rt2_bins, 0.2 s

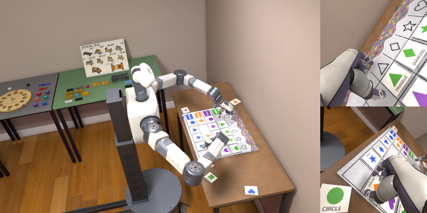R 411 -195 52, 0 -1 -100, -21 98 -1, 24, tips 15 20 124, 15 73 125, 6 43 74, -10 41 66, -22 39 60. L 614 84 56, -6 7 -100, -91 40 8, 49, tips 15 -3 125, 15 -91 125, 6 -43 74, -10 -40 66, -22 -39 59. Base. Camera 47 -1416 1474, 6 78 -63, 98 -16 -11

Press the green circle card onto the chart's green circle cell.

0 128 129 128 129 129 127 206 128 130 128 128 127 128 128 128 128 128 128 128 128 128 128 128 129 128 128 128 128 124 128 128 128 128 128 128 128 128 128 128 128 128 128 128 128 128 128 128
